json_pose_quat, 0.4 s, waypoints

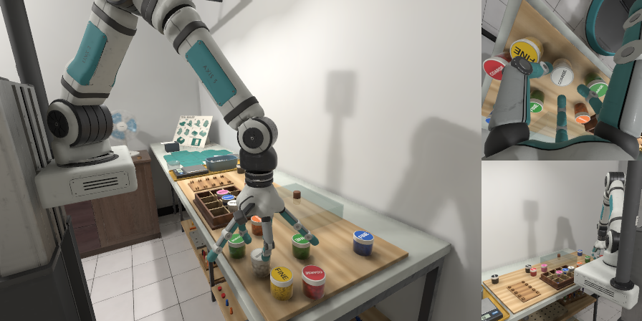R 388 -356 944, 0 0 -100, 31 95 0, 59, tips 0 -37 146, 113 -37 129, 22 31 147, -22 30 147, -112 -37 130. Base. Camera 138 -745 1264, 45 85 -25, 88 -48 -4
{"arm": {"position": [0.388, -0.356, 0.944], "rotation": [0.002, 0.156, 0.988, 0.001], "gripper": 0.059, "thumb": [0.000, -0.037, 0.146], "index": [0.113, -0.037, 0.129], "middle": [0.022, 0.031, 0.147], "ring": [-0.022, 0.030, 0.147], "little": [-0.112, -0.037, 0.130]}, "base": [0.000, 0.000, 0.000]}

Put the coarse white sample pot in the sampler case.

{"arm": {"position": [0.387, -0.354, 0.922], "gripper": 0.048, "thumb": [0.000, -0.032, 0.146], "middle": [0.020, 0.027, 0.147], "ring": [-0.019, 0.025, 0.147]}, "base": [0.001, 0.000, 0.000]}
